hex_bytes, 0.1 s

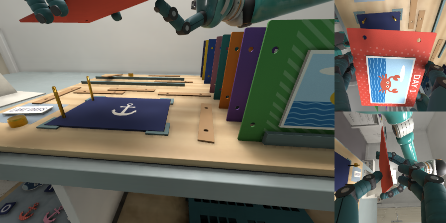R -5 -80 266, -82 0 -58, -1 -100 0, 27, tips 0 -23 145, 12 22 147, -12 21 146. L -111 -51 244, 28 96 8, 19 -14 97, 122, tips 0 70 146, 12 -69 146, -12 -69 146. Base. Head 13 25. Camera 897, 0 42 91, 100 0 0

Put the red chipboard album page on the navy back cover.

7FA8087E8800800800C78800800800800800800800800800800800800800800800265800800800800800800800800800800800800800800
